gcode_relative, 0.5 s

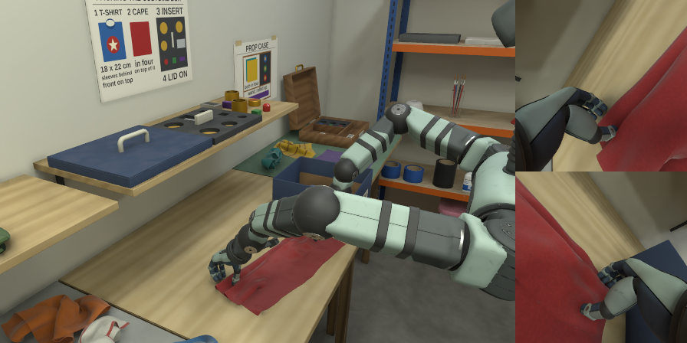R 553 -175 13, 0 0 -100, 97 -22 0, 52, tips 13 7 104, 18 72 105, 3 71 105, -11 73 102. L 651 138 19, 3 -1 -100, -97 22 -3, 30, tips 13 -18 104, 18 -61 105, 4 -60 105, -11 -61 102. Base. Camera 161 860 693, 45 -81 -39, -88 -48 0

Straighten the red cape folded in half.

T1 G91 G1 X-4.1 Y0.6 Z0.2 A0.2 B-0.2 C0.4 S73.4
T1 M100 (thumb) -0.2 -8.7 0.1
T1 M100 (index) 0.1 8.0 0.0
T1 M100 (middle) -0.6 12.5 0.0
T1 M100 (ring) 0.0 7.8 0.0
